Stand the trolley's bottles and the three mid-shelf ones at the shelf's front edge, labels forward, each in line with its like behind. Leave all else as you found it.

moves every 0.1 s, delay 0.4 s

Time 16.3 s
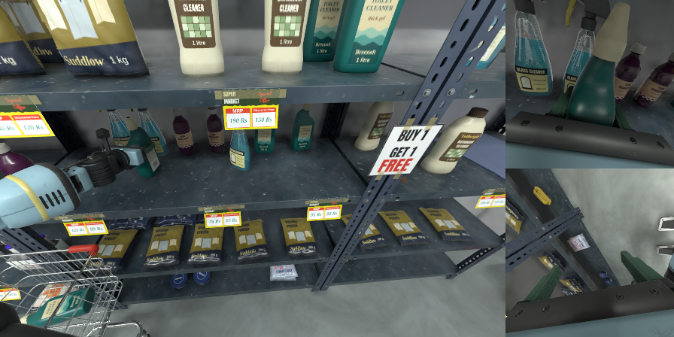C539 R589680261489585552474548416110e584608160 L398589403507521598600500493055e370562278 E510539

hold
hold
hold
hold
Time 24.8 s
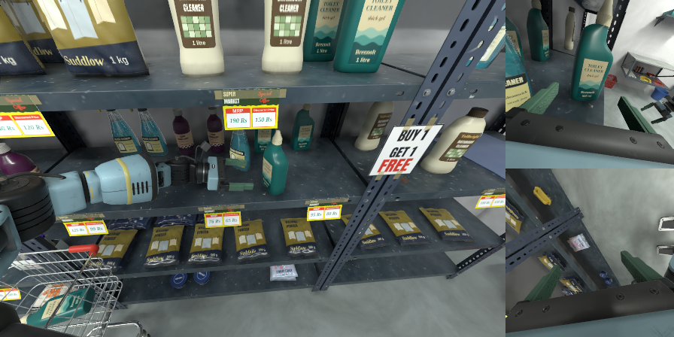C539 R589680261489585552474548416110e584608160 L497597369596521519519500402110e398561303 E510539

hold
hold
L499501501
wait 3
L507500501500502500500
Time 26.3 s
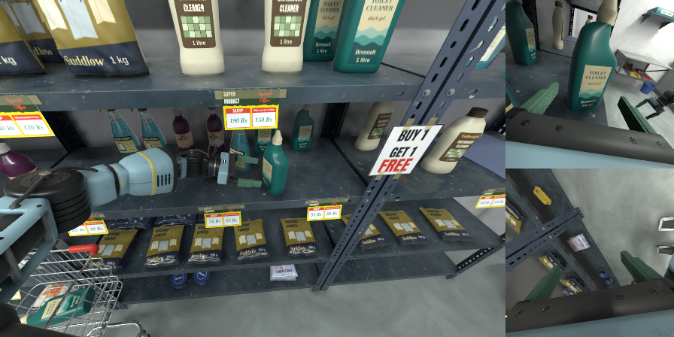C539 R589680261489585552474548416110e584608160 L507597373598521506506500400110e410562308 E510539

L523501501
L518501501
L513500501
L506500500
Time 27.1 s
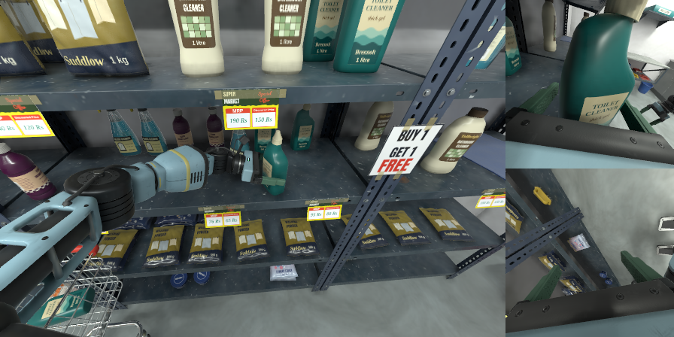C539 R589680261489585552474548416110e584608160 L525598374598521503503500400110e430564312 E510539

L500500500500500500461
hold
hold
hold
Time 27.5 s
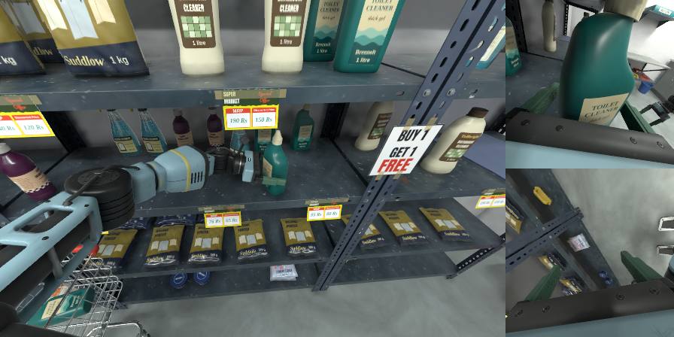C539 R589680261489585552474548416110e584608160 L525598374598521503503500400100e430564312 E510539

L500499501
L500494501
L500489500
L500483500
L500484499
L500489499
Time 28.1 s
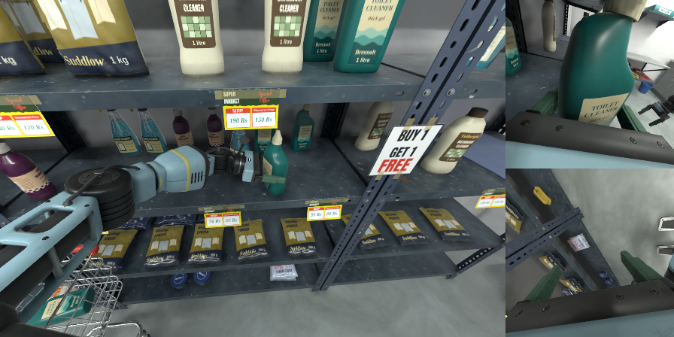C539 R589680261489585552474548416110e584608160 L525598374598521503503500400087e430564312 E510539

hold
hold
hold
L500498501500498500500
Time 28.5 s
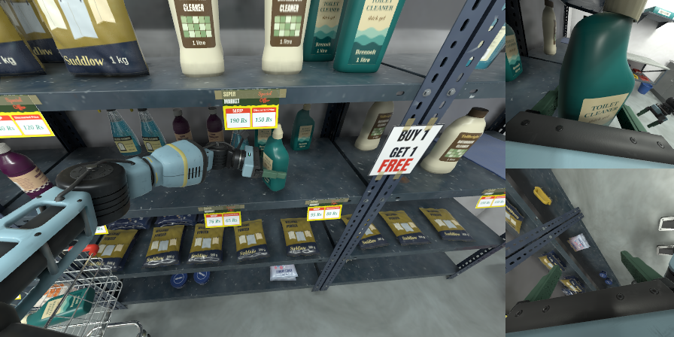C539 R589680261489585552474548416110e584608160 L525592374598521503503500400087e428561312 E510539

L502497501500494500500
L505495501501491500500
L509494500501488500500
L514493501500484499500
L520493500500482499500
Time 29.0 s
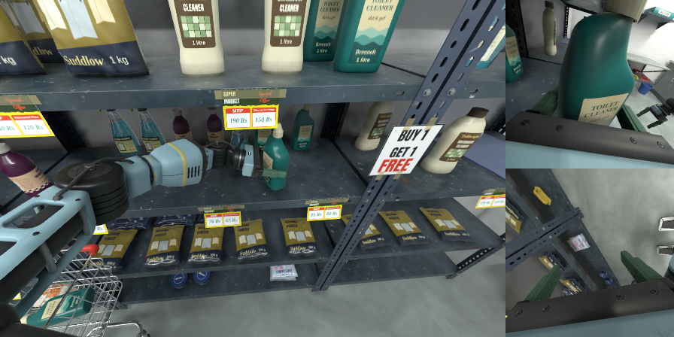C539 R589680261489585552474548416110e584608160 L525592375598521504505500400087e428560312 E510539

L524494500500481500500
L527494500500481500500
L528495500500482499500
L529496499500482499500
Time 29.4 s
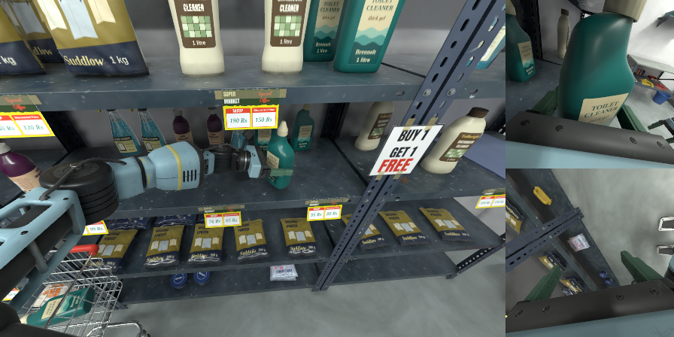C539 R589680261489585552474548416110e584608160 L529590375595520522523500403087e423560311 E510539

L527498500500481500500
L525499500500481500500
L521500501500481500500
L518501501500481500500
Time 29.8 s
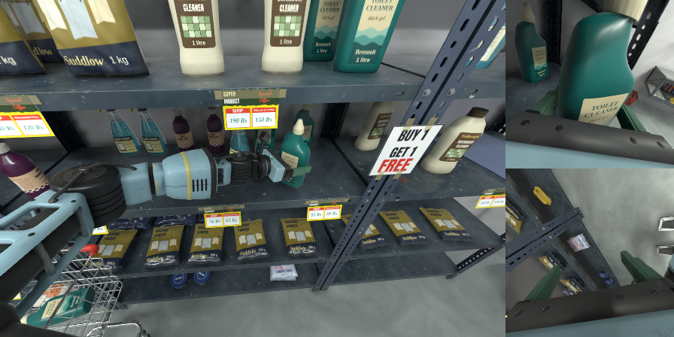C539 R589680261489585552474548416110e584608160 L540588376586519548549500413087e427562311 E510539

L516502502500481500500
L516504501500481500500
L514505501500483500500
L514506501500485501500
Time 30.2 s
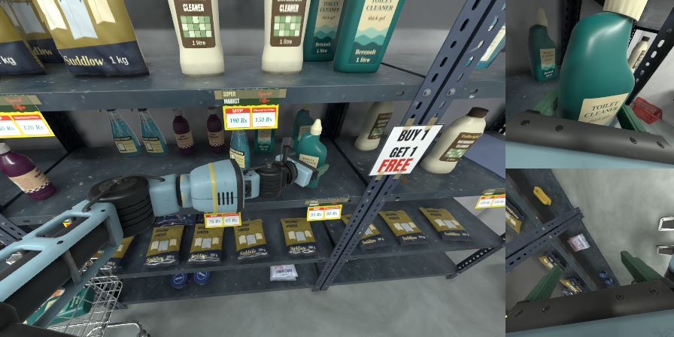C539 R589680261489585552474548416110e584608160 L550588376569520570571500430087e440568310 E510539

L513507501500486501500
L513509499500488500500
L512511499500490500500
L510512500500492500500
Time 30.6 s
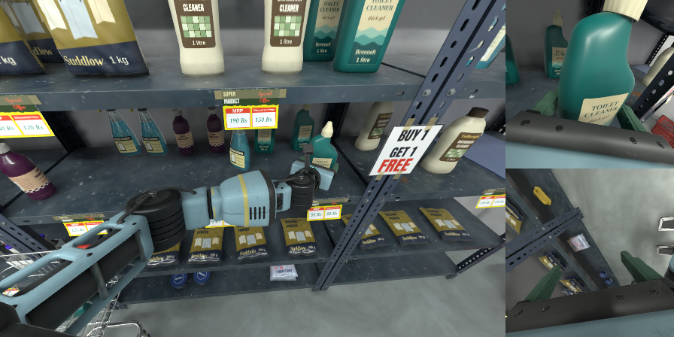C539 R589680261489585552474548416110e584608160 L556590377548520586587499452087e457573306 E510539

L507511499500495501500
L504510499
L502505499
hold
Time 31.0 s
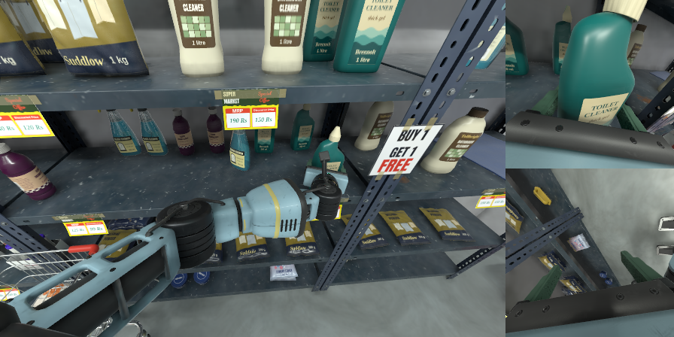C539 R589680261489585552474548416110e584608160 L561594377531520593595499469087e472575299 E510539

hold
L500502500499500501500
hold
L500501500
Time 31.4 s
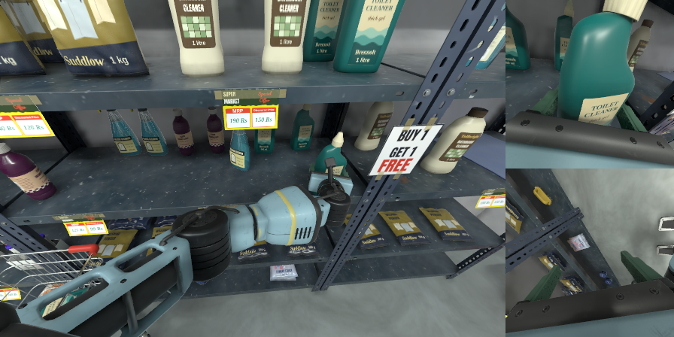C539 R589680261489585552474548416110e584608160 L563598377527520594596500473087e478575296 E510539

L501501500499500501523
hold
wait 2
L499499499
L498499493e494500504
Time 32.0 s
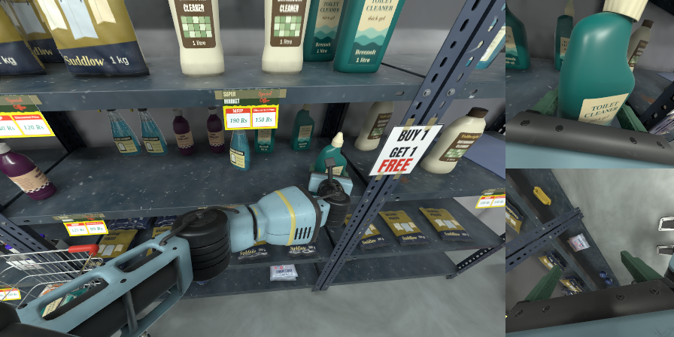C539 R589680261489585552474548416110e584608160 L563598377527520594596500473093e478575296 E510539

L495499486e488503506
L491499478e480508507
L487500472499501500500e475511508
L481500475499502501500
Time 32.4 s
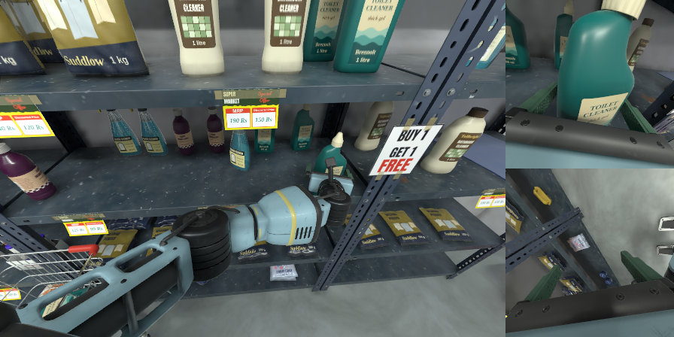C539 R589680261489585552474548416110e584608160 L563598377527521594596500473110e478575296 E510539

L475498483498503502500
L465498490496505503500
L457497495496506503500e446499515
L450497499495505503500e442495513
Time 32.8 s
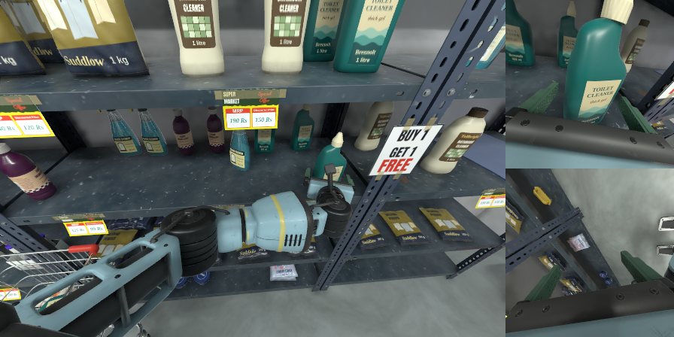C539 R589680261489585552474548416110e584608160 L560597368527522594596500472110e470578299 E510539

L447497502495505502500e441493509
L447498505495504502500e441492504
L447498508495504502500e443490500
L447498510494503501500e445488497
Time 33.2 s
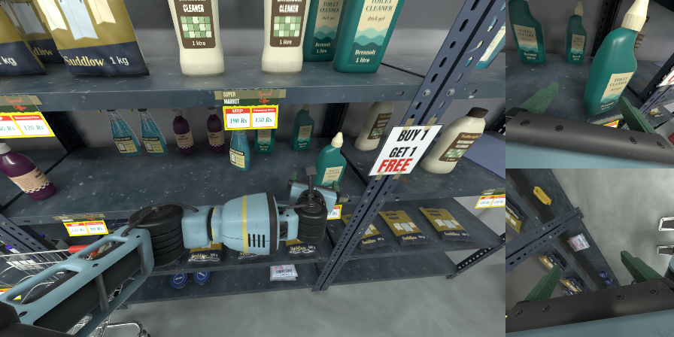C539 R589680261489585552474548416110e584608160 L546597363532527591594502466110e451580304 E510539

L447499511494503501500e447486494
L448499513495503501500e450485491
L448499515496503501500e453484489
L449500516497503501500e457483487
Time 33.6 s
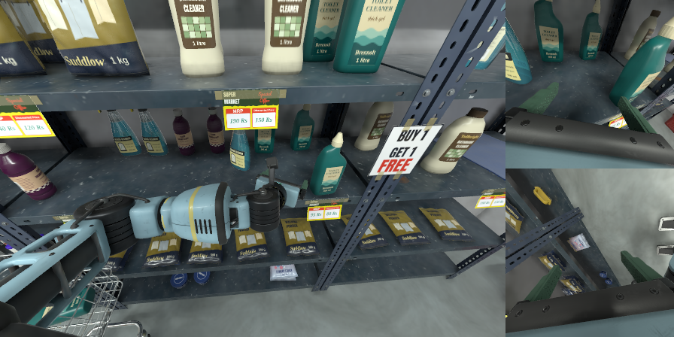C539 R589680261489585552474548416110e584608160 L523596364537535586591502460110e426577307 E510539

L451500517497503501500
L456498518498504501500
L461500518498504501500
L471501517499504501500
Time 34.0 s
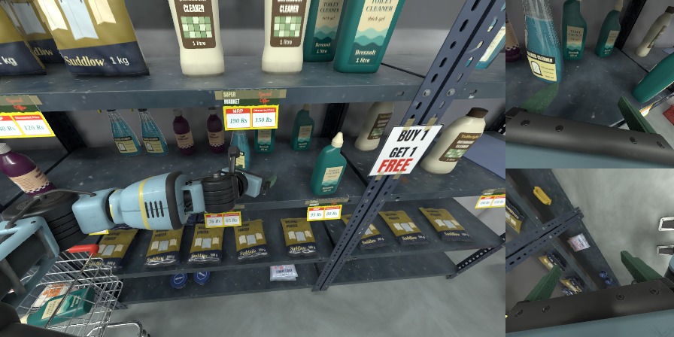C539 R589680261489585552474548416110e584608160 L500595370540542581590500456110e404570303 E510539

L481500516500504501500
L493502514499503501500
L501501512499502501500
L504500507
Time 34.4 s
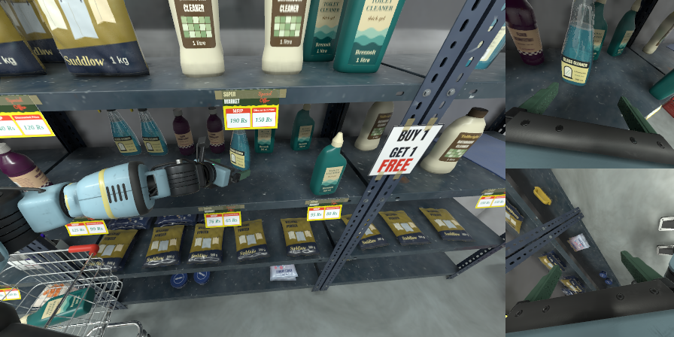C539 R589680261489585552474548416110e584608160 L481595377544545577587500451110e390564297 E510539

hold
hold
hold
L503501507500501500500
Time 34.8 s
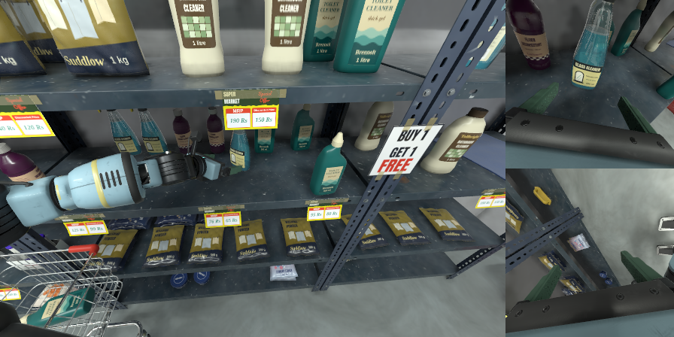C539 R589680261489585552474548416110e584608160 L477595383547547575584500446110e389561297 E510539

L507501516500502500500
L510502525499504500500e518489514
L511502531499506500500e523483517
L514500532500505499500e527485517
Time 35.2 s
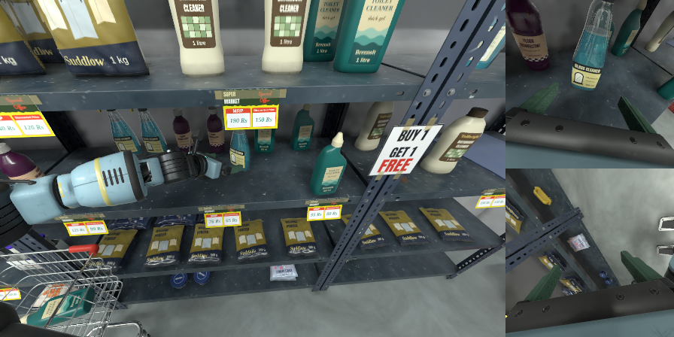C539 R589680261489585552474548416110e584608160 L477595384547547575584500446110e390560298 E510539

L516501528e530490516
L517502524
L516502522
L513502517
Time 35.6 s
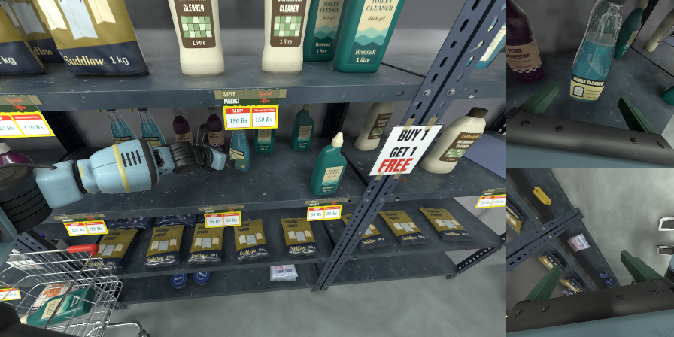C539 R589680261489585552474548416110e584608160 L482596395552547571580500441110e397556303 E510539

L508501512
L504501507
hold
hold
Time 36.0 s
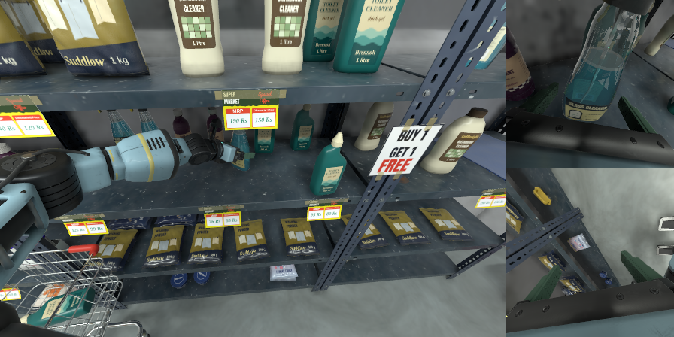C539 R589680261489585552474548416110e584608160 L489597405554547570580499440110e410553309 E510539

L499500500501500500460
L500500500501500500460
L500500499500500500460
L500500499500500500473
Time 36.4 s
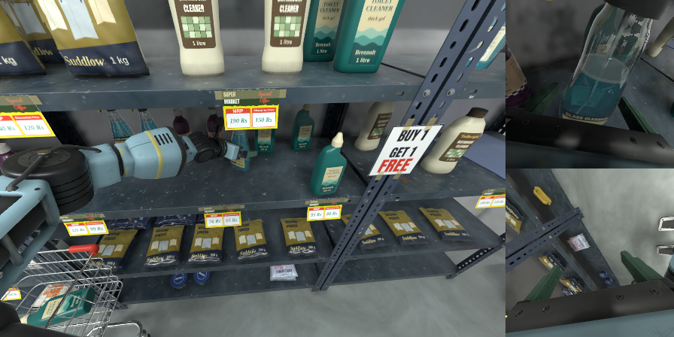C539 R589680261489585552474548416110e584608160 L491597408553547570580499440110e415552311 E510539

L501499500
L501494500
L501489500
L500483500500500500500
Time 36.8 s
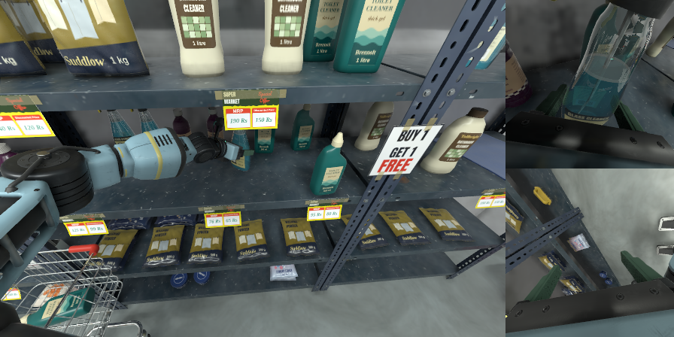C539 R589680261489585552474548416110e584608160 L490597408553547571580500440079e415552311 E510539

L499483500
L499487500
hold
hold
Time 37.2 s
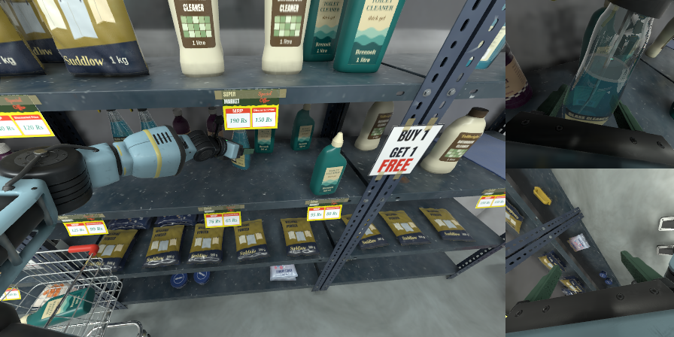C539 R589680261489585552474548416110e584608160 L491595408553547570580500440079e414552311 E510539

hold
hold
hold
L500498499
hold
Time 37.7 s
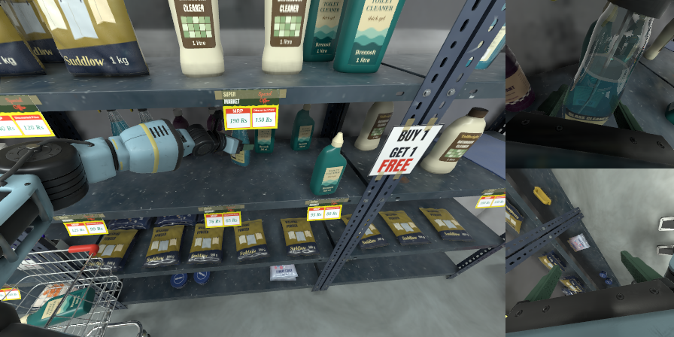C539 R589680261489585552474548416110e584608160 L490591408553547570580500440079e414549311 E510539

L500498499
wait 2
L497498499500498499500
L492496497500496499500
L483496494500495497500
L474496490501495496500e472507489
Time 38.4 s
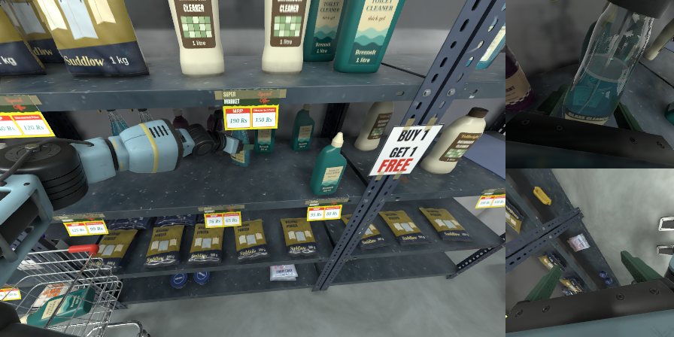C539 R589680261489585552474548416110e584608160 L490591408553547570580500440079e413549311 E510539

L464497485501495495500
L458497480501494495500
L453499477501492496500
L451498476501491498500
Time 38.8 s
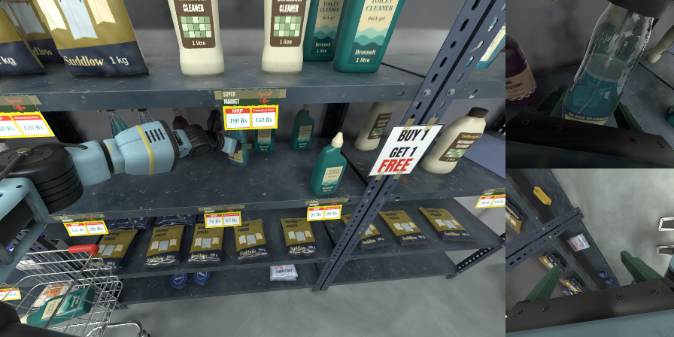C539 R589680261489585552474548416110e584608160 L487590406551546573583498444079e409551309 E510539

L450498475501490499500e461505470
L449498474501489500500e464501469
L450499474501488501500
L450498474500488501500
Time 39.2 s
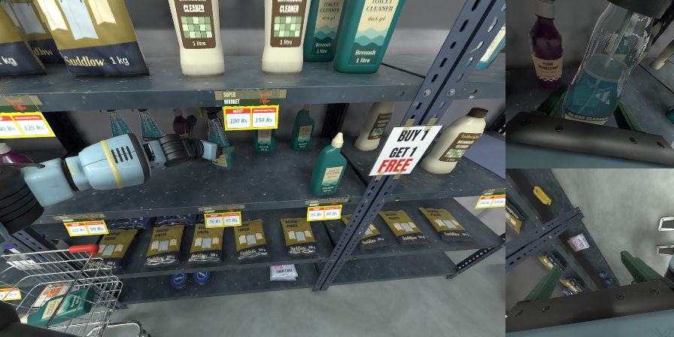C539 R589680261489585552474548416110e584608160 L469590399546542578588493452079e392556300 E510539

L450501474499488502500
L449501474500487502500
L450502474499487502500
L451503474498487502500
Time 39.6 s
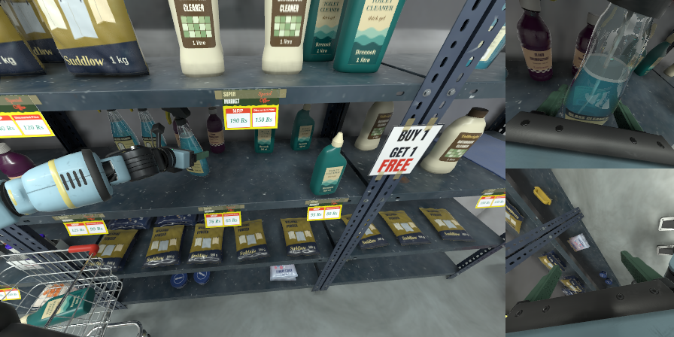C539 R589680261489585552474548416110e584608160 L447589388532540586594494467079e376558286 E510539

L454504476498488502500
L459505478498489502500
L464507480497491501500
L470508483497493501500
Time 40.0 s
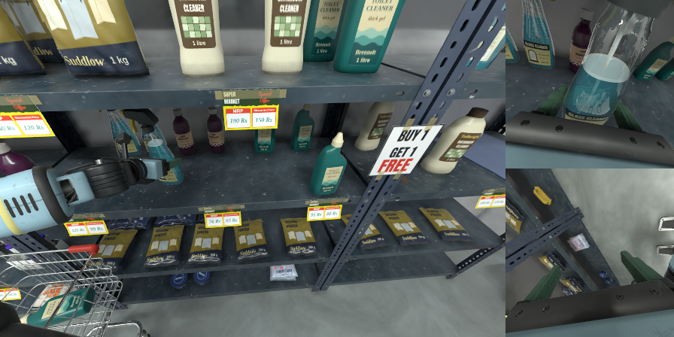C539 R589680261489585552474548416110e584608160 L426589377515541590599496485079e365555272 E510539

L476510487498495502500
L483512490498496501500
L490512493
L495509496499499501500
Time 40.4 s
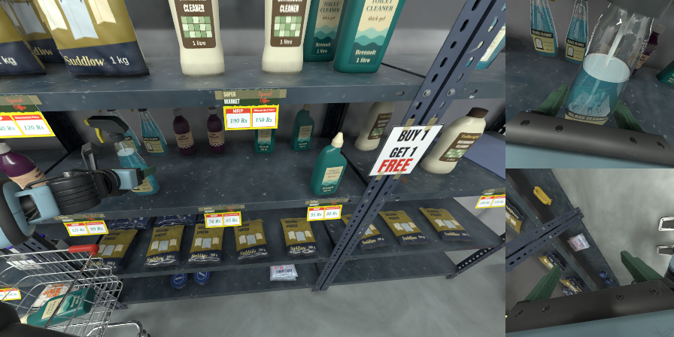C539 R589680261489585552474548416110e584608160 L408591367500544590600498501079e359551261 E510539

L499505499
hold
hold
hold
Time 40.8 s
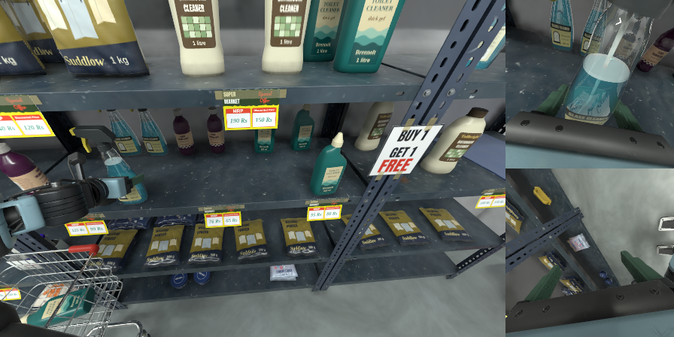C539 R589680261489585552474548416110e584608160 L400596363494546588600499507079e357549257 E510539

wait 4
Le501505499
hold
hold
Le500505498
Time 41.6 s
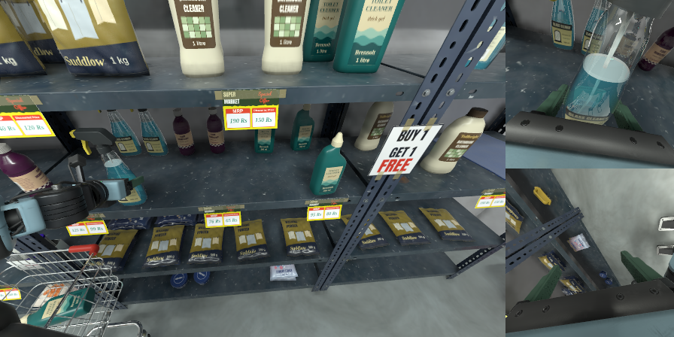C539 R589680261489585552474548416110e584608160 L400597363494546588600500507079e357549257 E510539

hold
L499503500e501508499
Le500508498
hold
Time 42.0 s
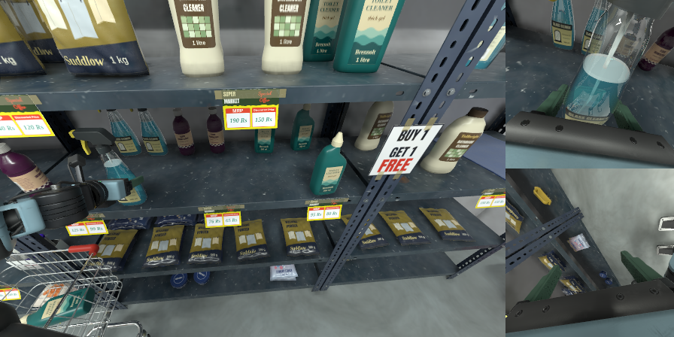C539 R589680261489585552474548416110e584608160 L400597363494546588600500507079e357550256 E510539

Le501508499
Le501512497
Le501513497
L499502500e501514496
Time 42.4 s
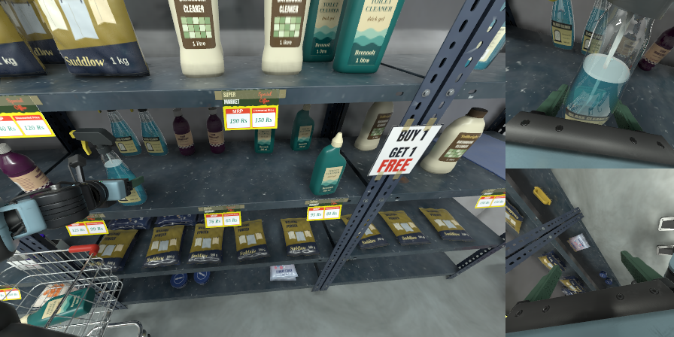C539 R589680261489585552474548416110e584608160 L400597363494546588600500507079e357552256 E510539

L499502500500499500500e502517496
Le503520495
Le504523495
L499501501e505527493
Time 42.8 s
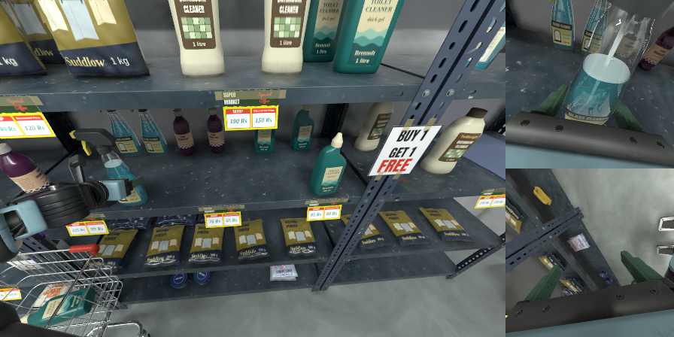C539 R589680261489585552474548416110e584608160 L400597363494547588600500507079e357556254 E510539

Le507530493
Le509530494
hold
hold
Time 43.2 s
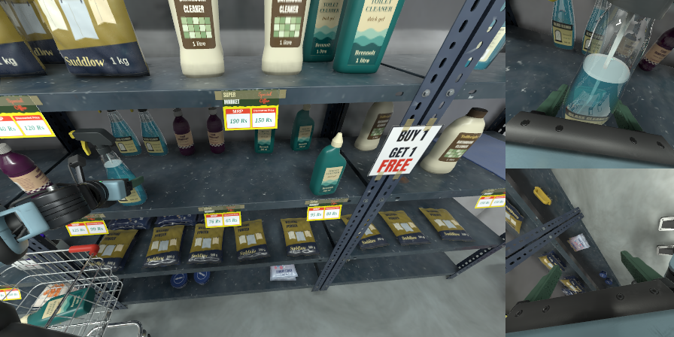C539 R589680261489585552474548416110e584608160 L400597363493547588600500508079e358563252 E510539

hold
L500500500
L500500500500500500524
hold
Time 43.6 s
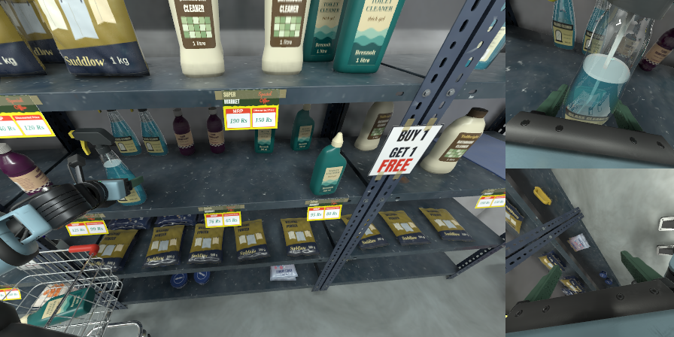C539 R589680261489585552474548416110e584608160 L400598363493547588600500508079e361574250 E510539

hold
hold
L500500499
L501499493
L501498485
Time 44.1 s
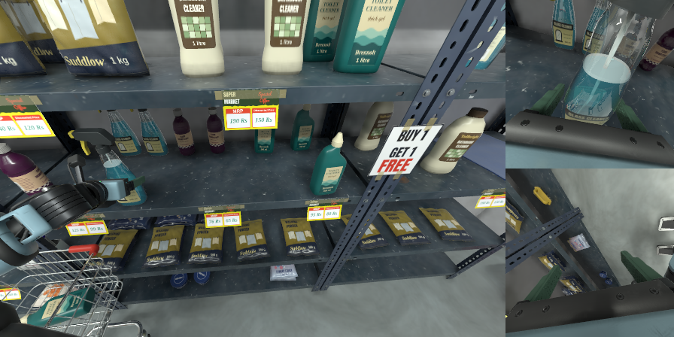C539 R589680261489585552474548416110e584608160 L400598362493547588600500508097e361573250 E510539

L499498476501499501500
L496499470501497501500
L491499471501494501500
L484499476502491502500
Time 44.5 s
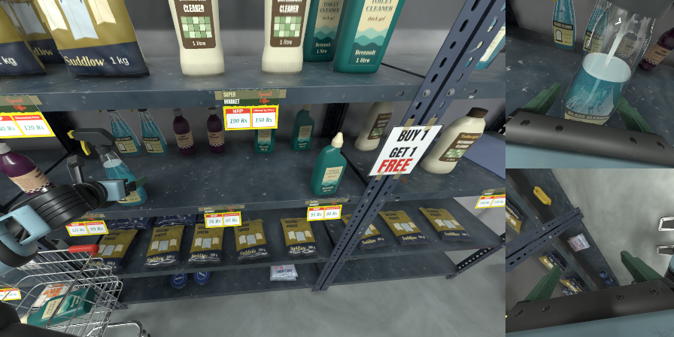C539 R589680261489585552474548416110e584608160 L400597361493547588600500508103e360573249 E510539

L474499481503488503500
L466499483503485503500
L459499485504483503500
L455499488504482503500e508515484
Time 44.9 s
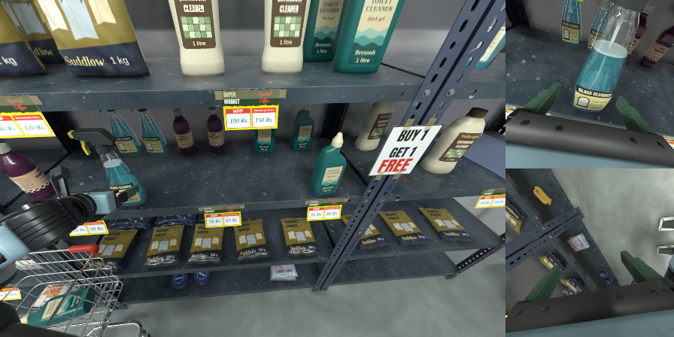C539 R589680261489585552474548416110e584608160 L398597350489546588599501512103e359574239 E510539

L452501494504481503500e506511493
L452501501504481502500e505510502
L452502509505482502500e505510511
L452502514506482503500e505509518
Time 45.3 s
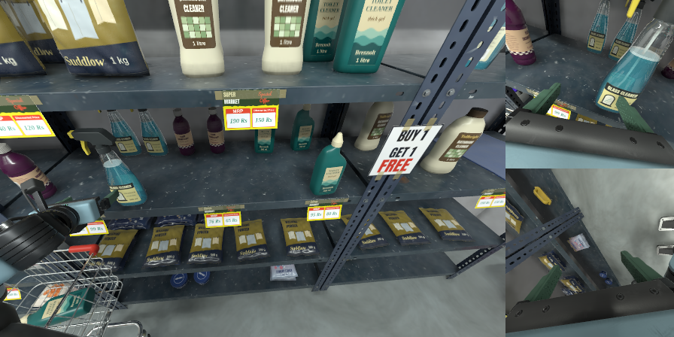C539 R589680261489585552474548416110e584608160 L384596342469541586595504532103e362582229 E510539

L454503517506482503500e506509524
L457502520506483503500e507509528
L464502519505486503500e508509528
L470501517504488503500e508507525
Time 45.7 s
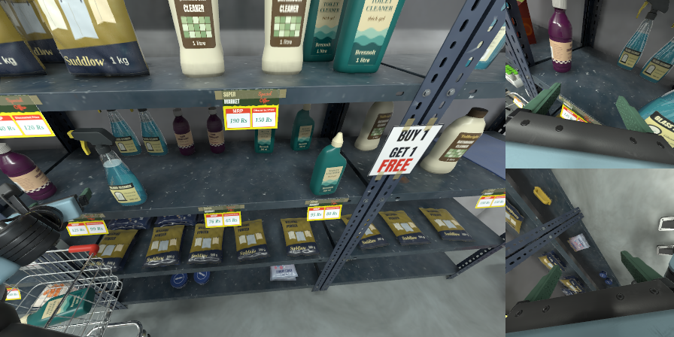C539 R589680261489585552474548416110e584608160 L364596342446534577582504557103e364586229 E510539

L478501513503491502500
L485500510502495502500
L493500505501498501500
L498499501501499500500
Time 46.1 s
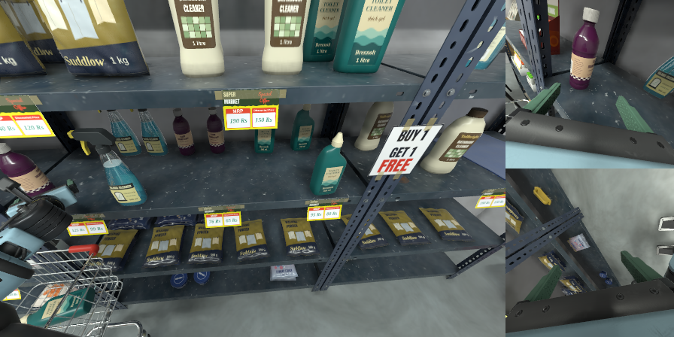C539 R589680261489585552474548416110e584608160 L345597350427525563566501575103e367590240 E510539

hold
hold
L494499504
L485498508
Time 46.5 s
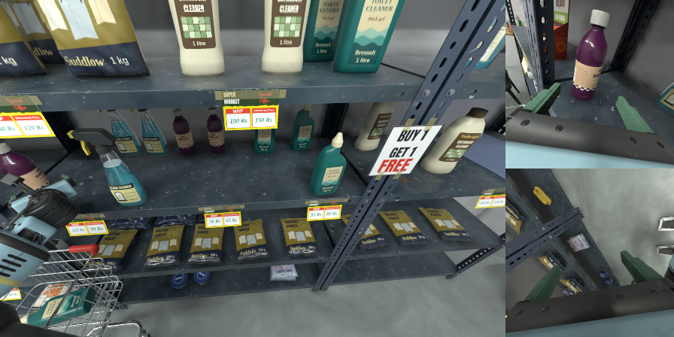C539 R589680261489585552474548416110e584608160 L338597354421521557559500581103e370591246 E510539

L477495511
L471494513
L471496516e496489514
L473500518
